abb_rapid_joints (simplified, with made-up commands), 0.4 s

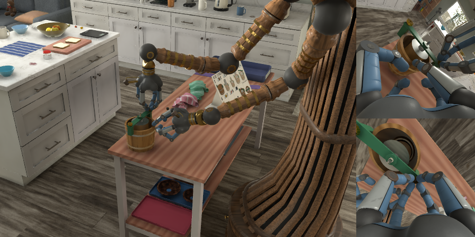R joints 7 30 -23 81 12 -108 136, 727 -145 831, 0 0 -100, -48 -88 0, 14, tips 0 -18 176, 17 0 176, 0 16 175, -15 0 176. L joints 78 -42 -59 91 52 -27 81, 692 -51 786, 92 -25 -31, 30 -8 95, 15, tips 0 0 179, 34 0 132, 0 -34 132, -34 0 132. Torso joints 414. Base. Camera 615 1502 1714, -2 -87 -50, -100 1 2
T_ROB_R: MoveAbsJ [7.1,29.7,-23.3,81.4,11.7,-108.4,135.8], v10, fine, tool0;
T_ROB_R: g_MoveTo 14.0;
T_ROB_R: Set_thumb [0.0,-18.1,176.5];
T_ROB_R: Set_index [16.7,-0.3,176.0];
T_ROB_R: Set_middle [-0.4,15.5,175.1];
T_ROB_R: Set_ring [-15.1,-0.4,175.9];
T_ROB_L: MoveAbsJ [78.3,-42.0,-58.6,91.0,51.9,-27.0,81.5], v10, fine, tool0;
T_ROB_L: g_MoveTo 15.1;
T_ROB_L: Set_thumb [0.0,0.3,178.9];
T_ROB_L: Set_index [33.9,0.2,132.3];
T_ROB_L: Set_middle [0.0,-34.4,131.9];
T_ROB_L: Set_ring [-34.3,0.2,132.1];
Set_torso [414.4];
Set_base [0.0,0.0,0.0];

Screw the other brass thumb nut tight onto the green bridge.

T_ROB_R: MoveAbsJ [8.6,29.8,-25.5,81.6,13.0,-107.8,124.2], v30, fine, tool0;
T_ROB_R: g_MoveTo 28.3;
T_ROB_R: Set_thumb [0.0,-26.9,177.4];
T_ROB_R: Set_index [26.0,-0.3,176.8];
T_ROB_R: Set_middle [-0.4,24.9,176.0];
T_ROB_R: Set_ring [-25.9,-0.7,176.4];
T_ROB_L: MoveAbsJ [78.4,-42.0,-58.5,90.9,51.7,-27.0,81.5], v10, fine, tool0;
T_ROB_L: g_MoveTo 0.3;
T_ROB_L: Set_thumb [0.0,-5.0,175.9];
T_ROB_L: Set_index [33.6,0.3,132.9];
T_ROB_L: Set_middle [0.1,-34.5,131.8];
T_ROB_L: Set_ring [-34.4,0.2,132.0];
Set_base [-0.2,-0.1,0.0];
